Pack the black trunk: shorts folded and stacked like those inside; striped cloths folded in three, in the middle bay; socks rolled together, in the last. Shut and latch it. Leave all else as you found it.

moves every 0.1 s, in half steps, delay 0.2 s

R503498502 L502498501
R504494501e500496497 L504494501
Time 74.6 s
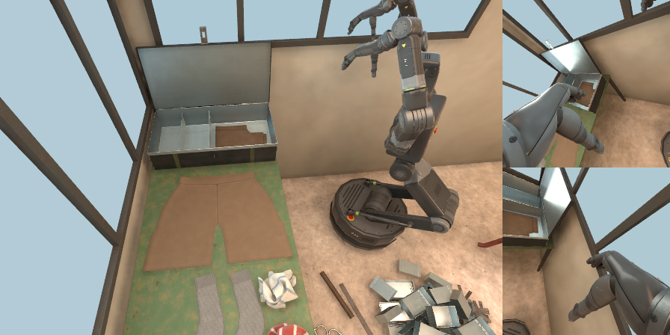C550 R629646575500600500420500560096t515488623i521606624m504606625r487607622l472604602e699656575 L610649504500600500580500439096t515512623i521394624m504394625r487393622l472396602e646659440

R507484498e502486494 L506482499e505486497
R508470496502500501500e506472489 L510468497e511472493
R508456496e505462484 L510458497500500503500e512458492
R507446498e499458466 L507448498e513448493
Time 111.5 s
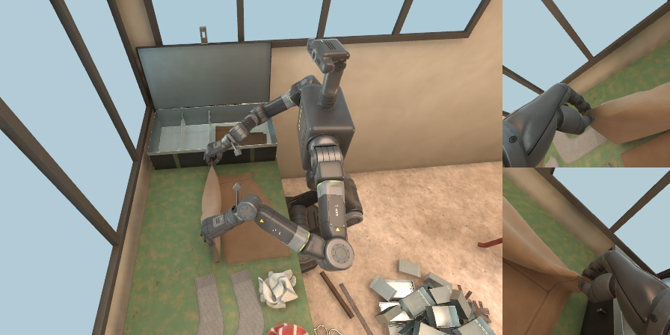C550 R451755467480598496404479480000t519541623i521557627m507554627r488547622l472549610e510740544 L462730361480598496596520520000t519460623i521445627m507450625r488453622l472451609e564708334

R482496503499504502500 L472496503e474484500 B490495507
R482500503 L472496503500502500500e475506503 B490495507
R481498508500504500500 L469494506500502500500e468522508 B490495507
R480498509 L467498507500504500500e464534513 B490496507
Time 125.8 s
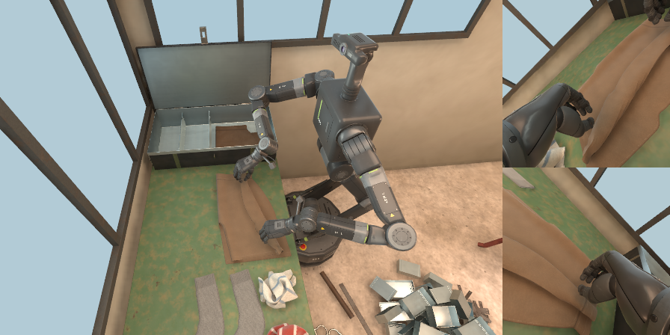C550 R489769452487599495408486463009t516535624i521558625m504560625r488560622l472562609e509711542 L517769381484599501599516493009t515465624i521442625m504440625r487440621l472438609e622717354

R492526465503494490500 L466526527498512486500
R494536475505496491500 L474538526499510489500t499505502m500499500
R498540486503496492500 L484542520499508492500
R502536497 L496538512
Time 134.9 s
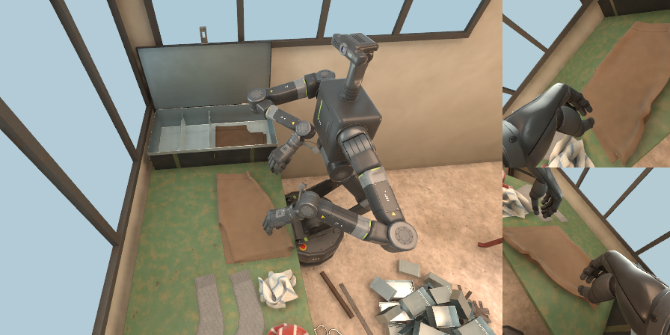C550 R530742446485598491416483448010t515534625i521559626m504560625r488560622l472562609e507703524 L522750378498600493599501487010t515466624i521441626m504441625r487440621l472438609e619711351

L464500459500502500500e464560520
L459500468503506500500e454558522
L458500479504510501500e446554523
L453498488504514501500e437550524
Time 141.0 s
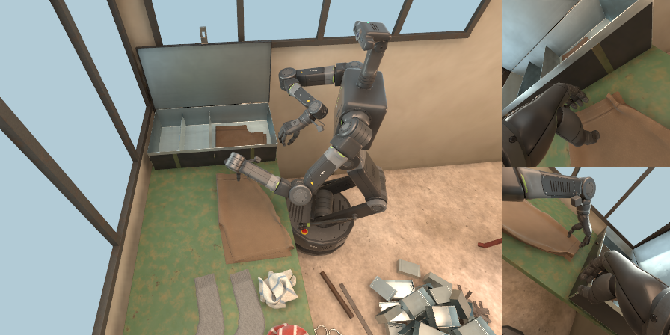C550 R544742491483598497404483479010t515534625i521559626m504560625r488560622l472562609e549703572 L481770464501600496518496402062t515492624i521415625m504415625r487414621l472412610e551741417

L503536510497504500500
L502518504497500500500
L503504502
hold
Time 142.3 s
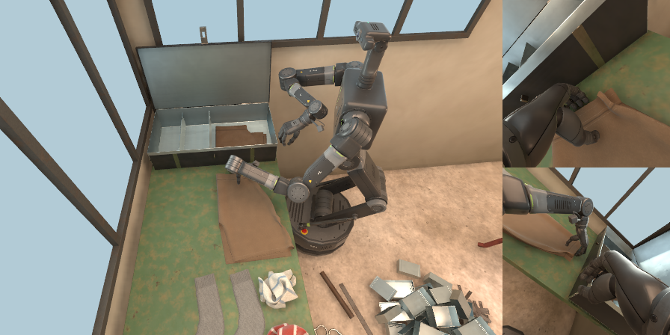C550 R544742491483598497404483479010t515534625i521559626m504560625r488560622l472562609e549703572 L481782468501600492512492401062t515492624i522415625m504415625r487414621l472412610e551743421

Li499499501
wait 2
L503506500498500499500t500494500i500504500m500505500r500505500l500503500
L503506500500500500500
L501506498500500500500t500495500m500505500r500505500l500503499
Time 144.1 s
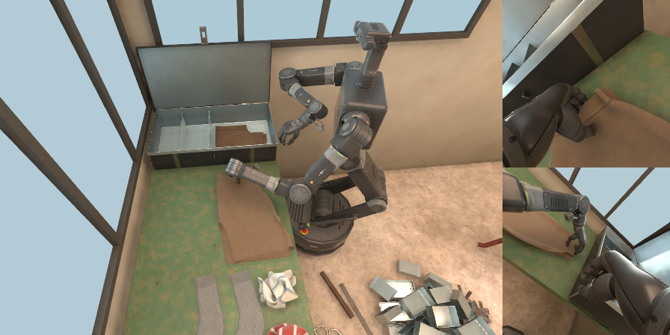C550 R544742491483598497404483479010t515534625i521559626m504560625r488560622l472562609e549703572 L481782465500600494512494401037t515478624i521421626m504432626r487433622l472431609e552743419

L505506491496500499500t500495500m500506500r500505500l501505500
L504506488494500498500t500495500i500506500m500506500r500505500l500505500
L504506488t500495500i500506500m500506500r500505500l500505500
L504506488494500501500t500495500i500507500m500507499r500506500l500505500
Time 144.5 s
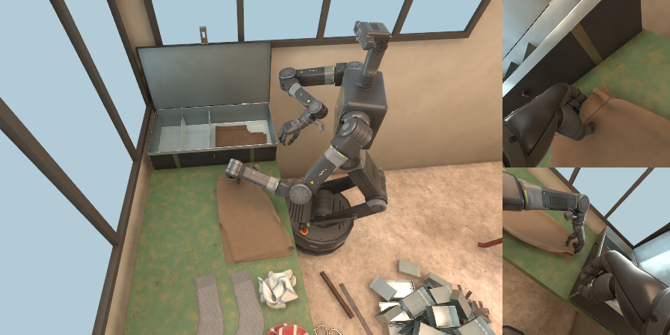C550 R544742491483598497404483479010t515534625i521559626m504560625r488560622l472562609e549703572 L482782464501600493512493401028t515474624i521424626m504439626r487439622l473438609e552743418

L503508490494500501500t500495500i500507500m500507499r500506500l500505500
L503508492t500494500i500508499m500507499r500506500l500505500
Lt500494500i500509499m500507499r500506499l500505500
Li500508499m500503498r500506499l500505500
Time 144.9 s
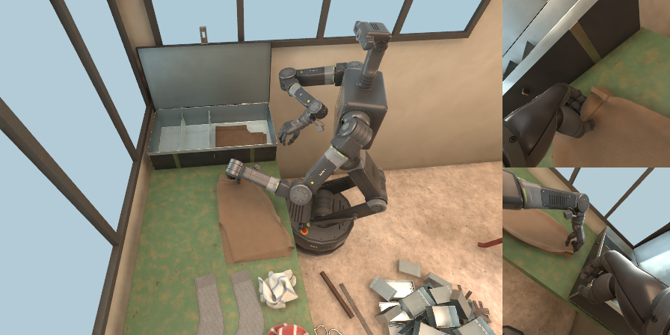C550 R544742491483598497404483479010t515534625i521559626m504560625r488560622l472562609e549703572 L482782463501600491512491401019t515470625i521428626m504444626r487446622l472444609e552743418

Lt500498499i500506500l500504500
Li500505500
Li500506500
Li500507499
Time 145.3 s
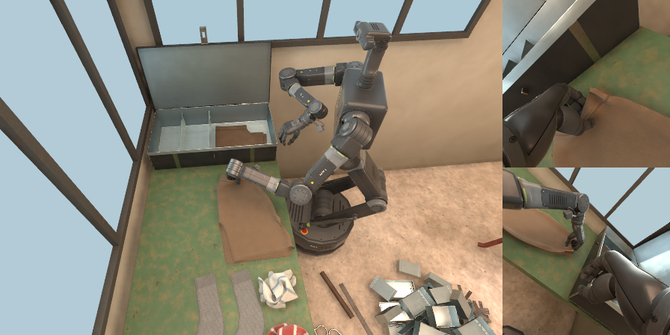C550 R544742491483598497404483479010t515534625i521559626m504560625r488560622l472562609e549703572 L482782462501600490512490401012t515467625i521437626m503445627r487451622l472450609e552743418

Li500507499m501502499
L504506495i500507499
L504504495i500507499
Li500507499
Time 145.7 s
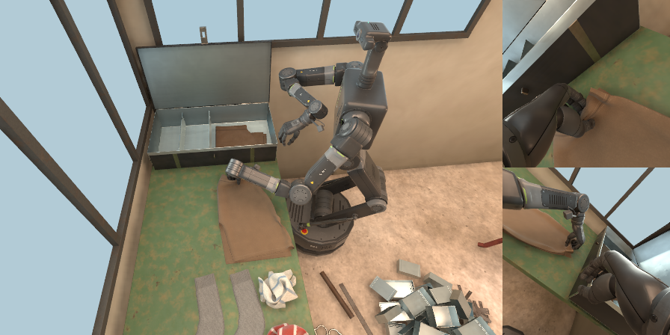C550 R544742491483598497404483479010t515534625i521559626m504560625r488560622l472562609e549703572 L482782462501600490512490401010t515468625i521441626m504445626r487452622l472451609e552743418

Lt500496499i500503499r501500500l500498500
L504502495t501481494i499510496m500506497l500499500
Lt503467486i498518492m500510495
Lt505460480i498522489m501512493
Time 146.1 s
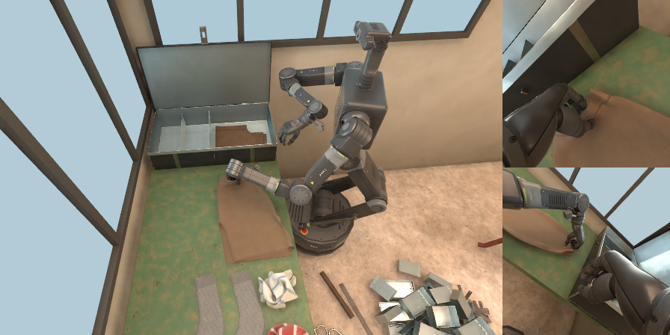C550 R544742491483598497404483479010t515534625i521559626m504560625r488560622l472562609e549703572 L482782462501600490512490401009t515469625i522444626m504445626r487452622l473451609e552743417

Lm501512494
Lm501513494
Li499523489r500502499
Lt505463481i499524489l500501500
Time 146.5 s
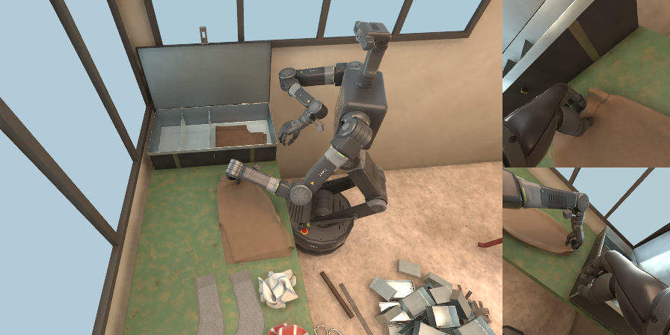C550 R544742491483598497404483479010t515534625i521559626m504560625r488560622l472562609e549703572 L482782461501599490512490401005t515464624i520444626m503445626r488451622l473450609e552743417

L503498500m502514493
L503490500501500498500
L503480500504500501500
L500470500507500501500
L502464501507500501500
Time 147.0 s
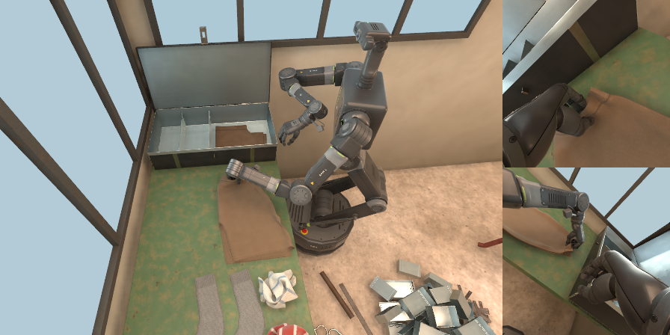C550 R544742491483598497404483479010t515534625i521559626m504560625r488560622l472562609e549703572 L482781461501600491511491401004t516464624i522444626m504445626r487451622l473451609e552742417

L502460501507500501500
L503460502507500501500
L502460501507498501500
L502466501t504462481
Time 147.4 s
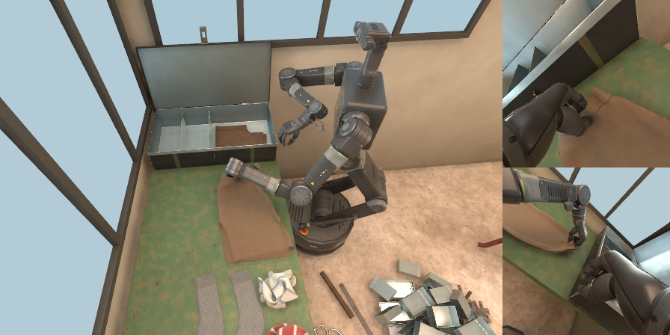C550 R544742491483598497404483479010t515534625i521559626m504560625r488560622l472562609e549703572 L482775461501600496511496401004t516464624i522444626m504445626r487451622l473451609e552741416

L502472501504500501500
L503482502
Lt504462480i497525489m501515493
hold
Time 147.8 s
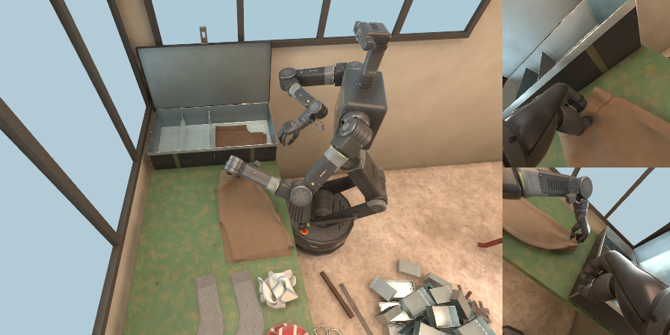C550 R544742491483598497404483479010t515534625i521559626m504560625r488560622l472562609e549703572 L482769461500600500512500401004t516463624i522444626m504445627r487451622l473451609e551740415

Li497526488
Lm499516492
L502492501502500501500
L502478497504500501500
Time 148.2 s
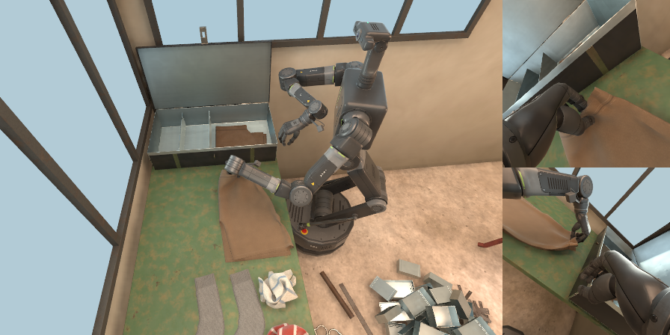C550 R544742491483598497404483479010t515534625i521559626m504560625r488560622l472562609e549703572 L482768461500600500512500401004t517463624i522444627m507445627r487451622l473451609e551740415

L503460492507500501500t503461479
L503438490509500502500
L504422488512500502500
L506414487514500501500
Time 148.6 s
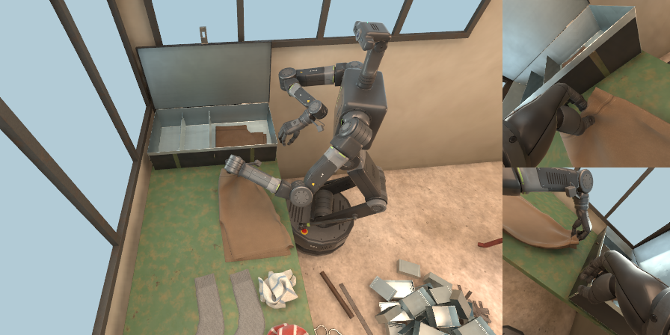C550 R544742491483598497404483479010t515534625i521559626m504560625r488560622l472562609e549703572 L482763460500600503511503401004t518464624i522445627m509446627r487452622l473451609e551739414

L506414487514498501500e489484494
L504412488514500501500
L503414490514500501500
L503414490514500501500
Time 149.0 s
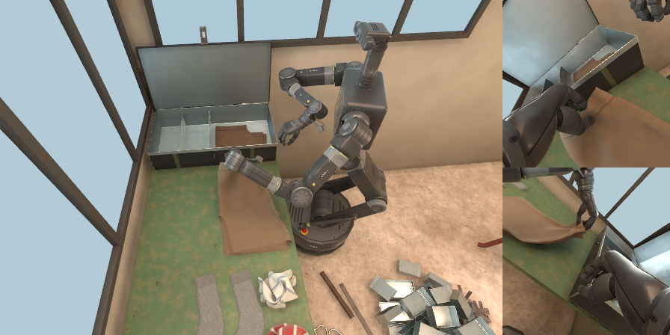C550 R544742491483598497404483479010t515534625i521559626m504560625r488560622l472562609e549703572 L483747458498599513512513402004t518464624i522445627m509446627r487452622l473451609e549736411

L503412490516500502500e487470482
L505414491516500502500e489464476
L506416492517500501500e489468481
L506414492517500501500r500501500
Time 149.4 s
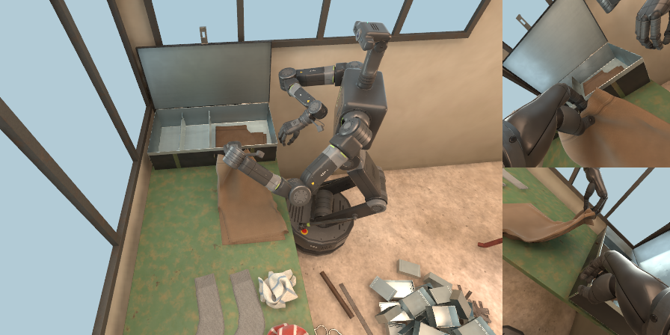C550 R543742491483598497404483479010t515534625i521559626m504560625r488560622l472562609e549703572 L483729456497597524511524404004t518464624i522445627m509445627r487452622l473451609e546731410

L503414492517500501500e487466487
L503414492516500502500e489462481
L505414494518500504500e488464486
L505412494519498502500
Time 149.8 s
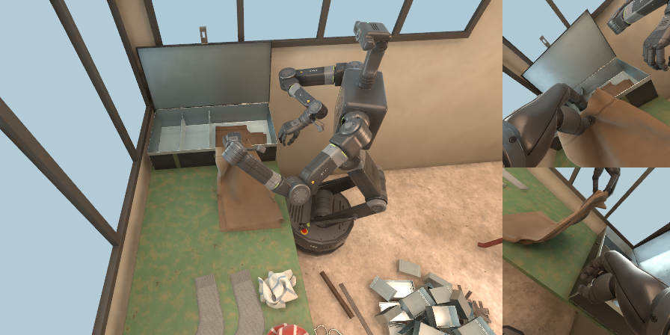C550 R544742491483598497404483479010t515534625i521559626m504560625r488560622l472562609e549703572 L483712454496594535511535407004t518464624i522445627m509445627r487452622l473451609e543724407

L504412495519498502500
L504414495519500502500
L504414498519500502500
L504414498517500501500
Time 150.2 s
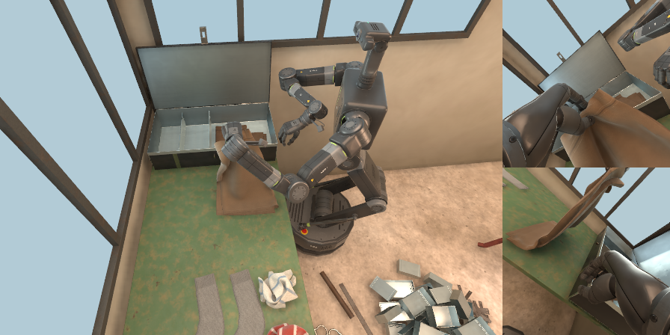C550 R544742491483598497404483479010t515534625i521559626m504560625r488560622l472562609e549703572 L484695453494588547511547412004t518464624i522445627m509445628r487452622l473451609e540717405

L504412498516500502500
L504414501516500502500
L505414504516500502500
L505416507514500501500
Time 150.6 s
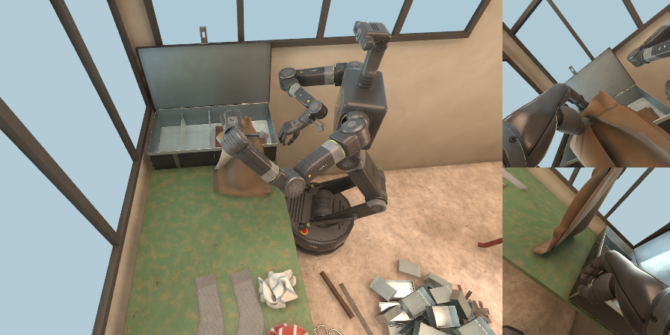C550 R544742491483598497404483479010t515534625i521559626m504560625r488560622l472562609e549703572 L484678453493582557510557419004t518463624i522444627m509445628r487453622l473451609e536710407

L505414509514500501500
L504416514513500503500
L505414517515500504500
L503414518514498501500
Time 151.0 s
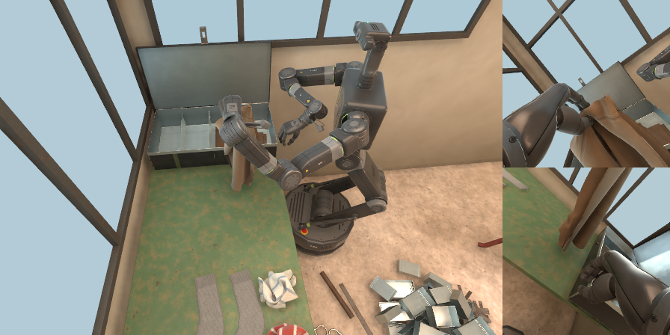C550 R544742491483598497404483479010t515534625i521559626m504560625r488560622l472562609e549703572 L484661454493576565509565425004t518463624i522444627m509445628r487453622l473451609e532702410

L503418518514498501500
L505434517512500502500
L504452514509500502500
L504474508
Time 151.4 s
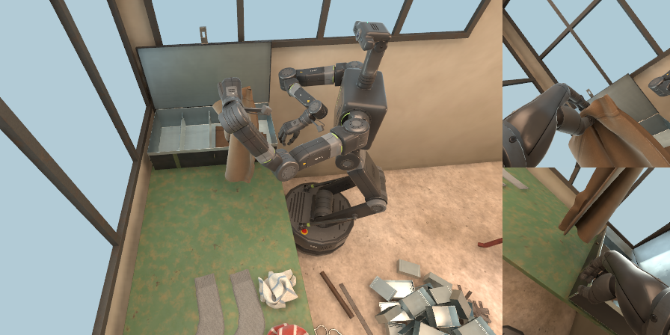C550 R544742491483598497404483479010t515534625i521559626m504560625r488560622l472562609e549703572 L484644458492569572508572432004t518463624i522444627m509445628r487453622l473451609e528693414

L503488502
hold
hold
L503496502
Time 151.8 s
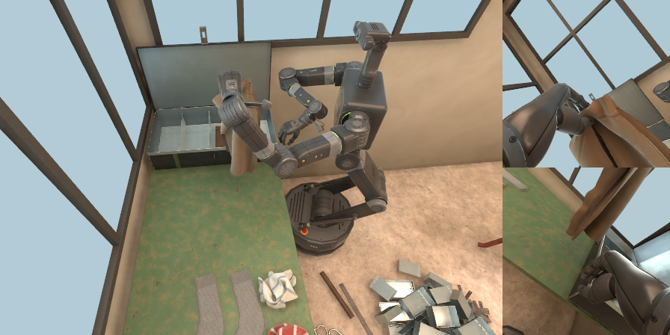C550 R544742491483598497404483479010t515534625i521559626m504560625r488560622l472562609e549703572 L484640459492567574508574433004t518463624i522444627m509445628r487453622l473451609e527690416

hold
hold
L505496504
hold
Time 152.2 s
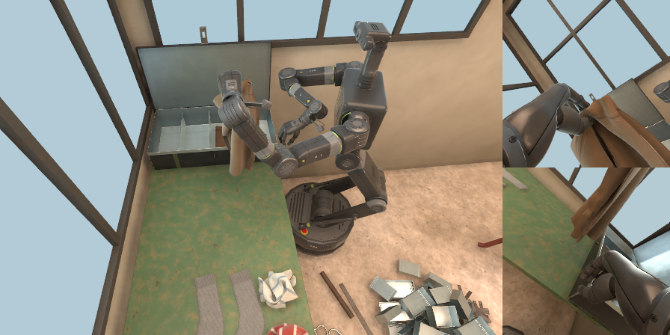C550 R544742491483598497404483479010t515534625i521559626m504560625r488560622l472562609e549703572 L484640459491567574508574433004t518463624i522444627m509445628r487453622l473451609e527689416

hold
hold
hold
hold
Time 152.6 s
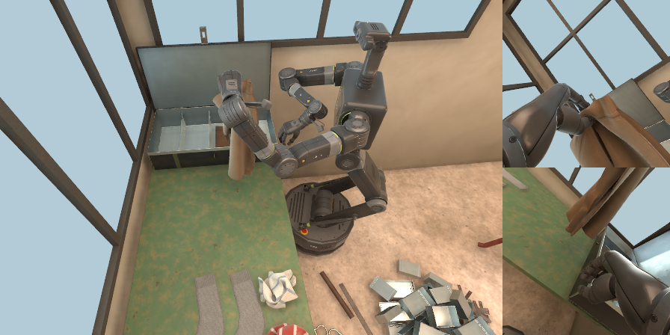C550 R544742491483598497404483479010t515534625i521559626m504560625r488560622l472562609e549703572 L484640459491567574508574433004t518463624i522444627m509445628r487453622l473451609e527690416

hold
hold
hold
hold
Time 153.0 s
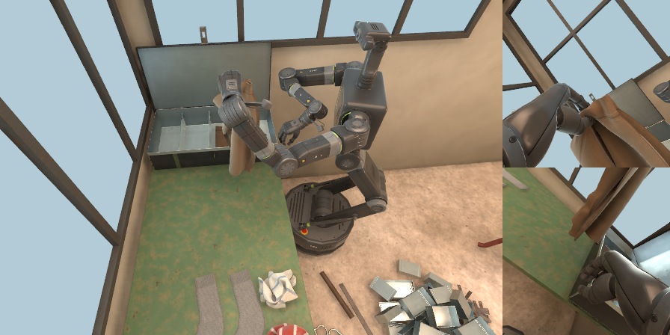C550 R544742491483598497404483479010t515534625i521559626m504560625r488560622l472562609e549703572 L484640459491567574508574433004t518463624i522444627m509445628r487453622l473451609e527690416

hold
hold
hold
hold
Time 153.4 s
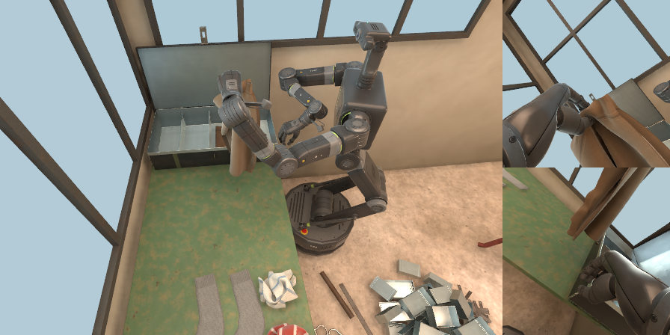C550 R544742491483598497404483479010t515534625i521559626m504560625r488560622l472562609e549703572 L484640459491567574508574433004t518463624i522444627m509445628r487453622l473451609e527690416

hold
hold
hold
hold
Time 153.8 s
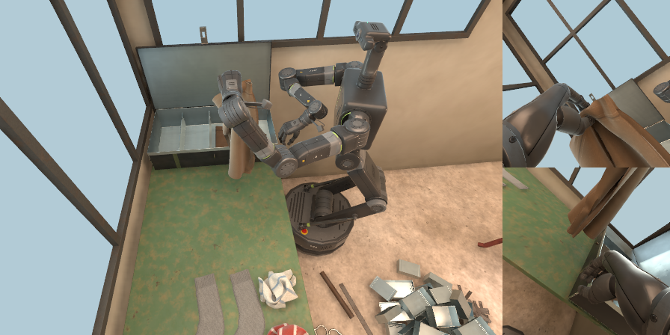C550 R544742491483598497404483479010t515534625i521559626m504560625r488560622l472562609e549703572 L484640459491567574508574433004t518463624i522444627m509445628r487453622l473451609e527690416

hold
hold
hold
hold
